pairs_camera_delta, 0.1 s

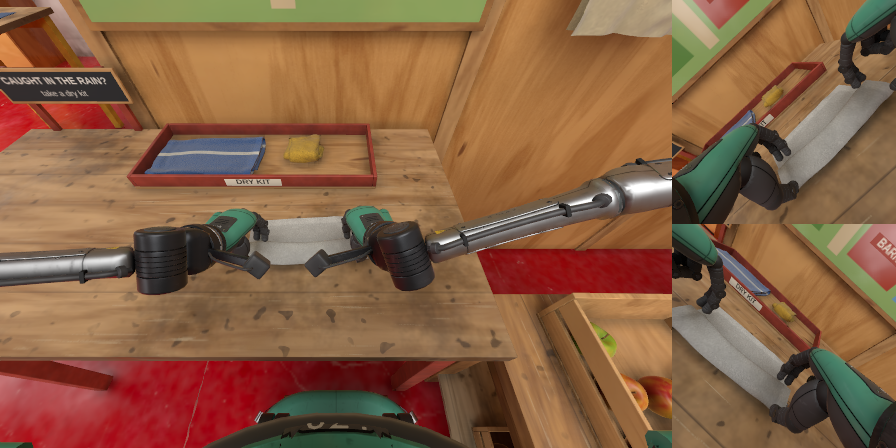R 37 41 518, -4 48 88, -20 -86 46, 35, tips 14 22 124, 24 72 126, 7 72 125, -10 41 66, -22 39 59. L -159 47 514, 4 49 87, -17 86 -48, 36, tips 15 -21 124, 24 -72 125, 6 -72 125, -10 -40 66, -21 -39 59. Base. Head 0 46. Camera 1318, 0 -62 -78

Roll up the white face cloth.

R: position x=+0 y=+1 z=+6 rotation rx=+1.0 ry=-0.5 rz=-0.6 grip=+1 thumb thumb_x=+0 thumb_y=+0 thumb_z=+0 index index_x=+0 index_y=+0 index_z=+0 middle middle_x=+0 middle_y=+0 middle_z=+0 ring ring_x=+0 ring_y=+0 ring_z=+0 little little_x=+1 little_y=+0 little_z=+0 | L: position x=+0 y=+3 z=+4 rotation rx=+0.7 ry=-0.5 rz=-0.6 grip=+1 thumb thumb_x=+0 thumb_y=+0 thumb_z=+0 index index_x=+0 index_y=+0 index_z=+0 middle middle_x=+0 middle_y=+0 middle_z=+0 ring ring_x=+0 ring_y=+0 ring_z=+1 little little_x=+1 little_y=+0 little_z=+0 | base forward=+0 left=+0 turn_left=+0.0
